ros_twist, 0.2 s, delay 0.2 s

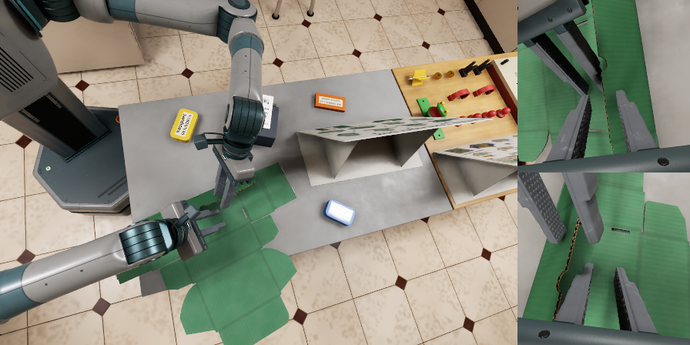R 704 171 19, 17 56 -81, 96 -28 1, 29. L 675 216 70, 23 -45 -86, -88 29 -39, 35. Base. Camera 775 119 769, -11 30 -95, 70 70 14

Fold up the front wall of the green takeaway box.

right_twist: {linear: {x: 0.000, y: 0.000, z: 0.000}, angular: {x: 0.00, y: 0.00, z: 0.00}}
right_gripper: {position: 0.030}
left_twist: {linear: {x: 0.003, y: 0.001, z: -0.001}, angular: {x: 0.03, y: 0.01, z: -0.01}}
left_gripper: {position: 0.035}
cmd_vel: {linear: {x: 0.000, y: 0.000}, angular: {z: 0.00}}
